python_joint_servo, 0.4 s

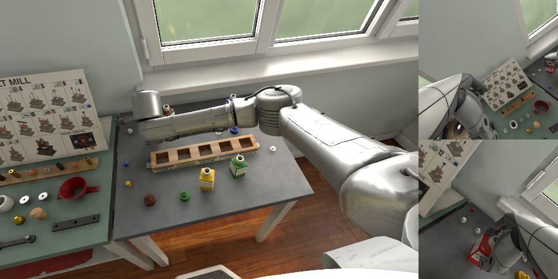R joints 66 19 -81 87 30 -74 88, 681 77 78, 0 0 -100, 100 6 0, 38, tips 14 24 134, 26 78 135, 7 78 135, -11 45 61. L joints -1 87 45 124 92 -97 32, 441 516 481, 0 0 -100, -100 0 0, 104, tips 9 10 133, 25 -112 135, 7 -113 135, -11 -113 131. Torso joints 715. Base. Head -13 51. Camera 130 -14 657, 61 -14 -78, -23 -97 0
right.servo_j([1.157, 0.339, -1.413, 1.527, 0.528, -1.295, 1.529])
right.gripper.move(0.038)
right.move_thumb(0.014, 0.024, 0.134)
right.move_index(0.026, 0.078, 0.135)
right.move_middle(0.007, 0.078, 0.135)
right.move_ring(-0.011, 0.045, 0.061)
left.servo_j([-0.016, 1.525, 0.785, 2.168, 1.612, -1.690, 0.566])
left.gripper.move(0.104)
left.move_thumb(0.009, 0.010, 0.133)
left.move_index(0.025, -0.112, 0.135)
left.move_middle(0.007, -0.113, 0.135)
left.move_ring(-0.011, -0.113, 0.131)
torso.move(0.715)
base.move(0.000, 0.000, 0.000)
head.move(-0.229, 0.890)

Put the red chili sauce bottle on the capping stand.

right.servo_j([1.132, 0.425, -1.407, 1.897, 0.501, -1.582, 1.701])
right.gripper.move(0.024)
right.move_thumb(0.016, 0.045, 0.129)
right.move_index(0.025, 0.067, 0.133)
right.move_middle(0.006, 0.068, 0.132)
right.move_ring(-0.011, 0.047, 0.060)
left.servo_j([-0.015, 1.527, 0.785, 2.166, 1.613, -1.690, 0.565])
torso.move(0.714)
